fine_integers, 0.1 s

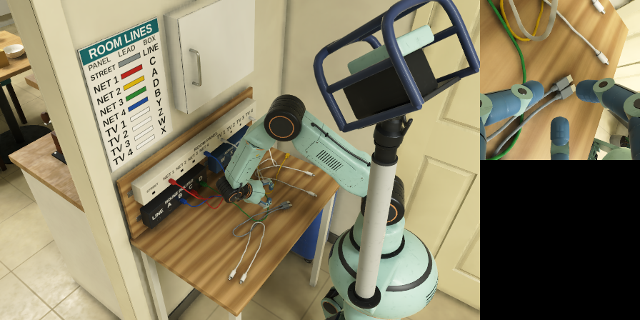R 401 -30 100, -10 -76 -64, -95 -11 28, 33, tips 0 -25 147, 21 12 147, -21 12 147. Base. Camera -186 913 1200, 46 -61 -64, -80 -60 -1
40057,-2982,9962,18371,-14319,5498,3314,0,-2466,14673,2141,1202,14700,-2126,1218,14650,0,0,0

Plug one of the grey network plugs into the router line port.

38988,-3757,8326,17257,-15482,4364,3337,0,-2471,14672,2151,1206,14696,-2119,1280,14653,26,-1,-1
